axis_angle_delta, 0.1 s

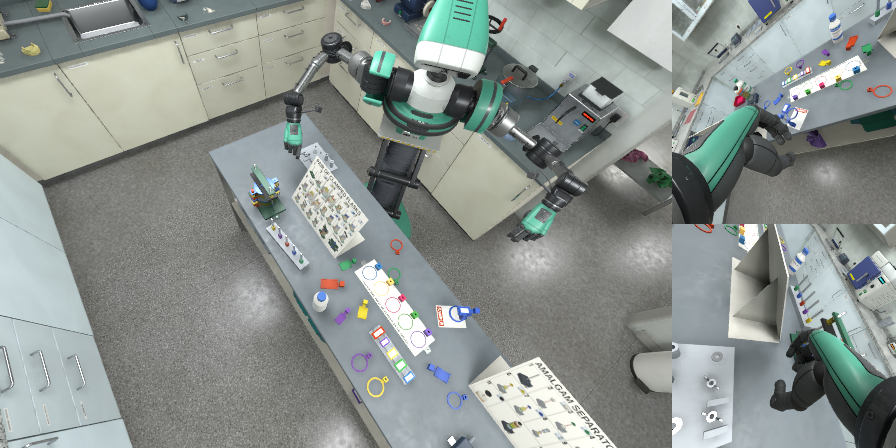R 247 -461 138, 2 0 -100, 95 32 2, 25, tips 16 21 107, 16 77 110, 6 43 74, -10 40 66, -22 39 60. L 467 401 321, 0 0 -100, -92 39 0, 18, tips 15 -31 124, 23 -64 125, 6 -63 125, -10 -40 66, -22 -39 59. Base. Camera 1100 -163 1214, -46 -3 -88, -26 96 10

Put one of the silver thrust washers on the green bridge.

right position: -5.6 1.8 -3.3; rotation: 0.02 0.04 1.00 15.5; gripper: 2.3; thumb: 0.0 0.2 -0.1; index: 0.0 -0.2 -0.3; middle: 0.0 0.1 0.0; ring: 0.0 0.1 0.0; little: 0.1 0.0 0.0
left position: 0.0 0.0 0.0; thumb: 0.0 0.1 0.0; index: 0.0 0.0 0.0; middle: 0.0 0.0 0.0; ring: 0.0 0.0 0.0; little: 0.0 0.0 0.0
base: 0.0 0.0 0.0
